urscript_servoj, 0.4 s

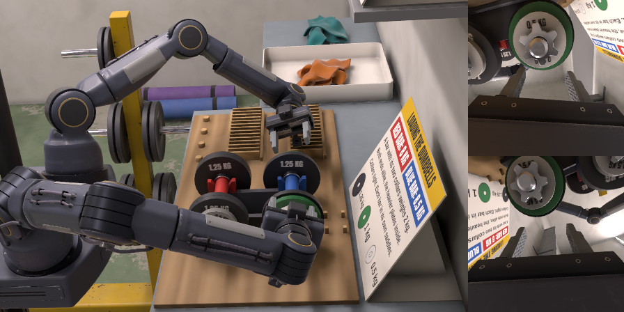R joints 34 59 32 62 30 80 85, 590 -164 1015, 0 98 -19, -96 5 28, 67. L joints 24 63 6 60 55 92 37, 589 166 981, 1 -100 -4, 96 0 28, 67. Torso joints 518. Base. Camera 607 -1432 1853, -8 87 -49, 100 6 -7
servoj([0.5899, 1.0341, 0.5659, 1.0809, 0.5251, 1.4035, 1.4760]) # right
rq_move(100) # right
servoj([0.4251, 1.0963, 0.1129, 1.0476, 0.9664, 1.5991, 0.6464]) # left
rq_move(100) # left
set_torso([0.518])
set_base([0.000, 0.000, 0.0000])

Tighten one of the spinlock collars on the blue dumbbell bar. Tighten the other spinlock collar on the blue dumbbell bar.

servoj([0.4496, 0.8219, 0.4382, 1.0273, 0.3434, 1.4401, 1.6756]) # right
servoj([0.2817, 0.8454, -0.0246, 1.0159, 0.7500, 1.5710, 0.8636]) # left
set_base([0.000, 0.000, -0.0001])
